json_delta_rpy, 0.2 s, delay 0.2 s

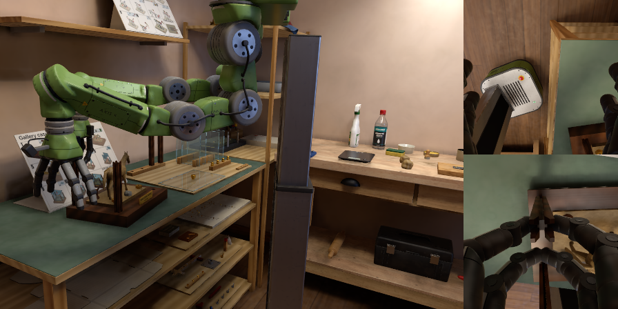R 601 70 1020, 10 -3 -99, -18 -98 2, 12, tips 18 -13 145, 18 16 146, -18 5 145, -18 -4 145. L 438 450 1046, 0 0 -100, 92 -39 0, 126, tips 18 74 147, 18 -74 147, -18 -74 147, -18 74 147. Base. Camera -18 1244 1356, 8 -97 -23, -99 -10 4

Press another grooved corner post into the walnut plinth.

{"right": {"grip": 0.00}}
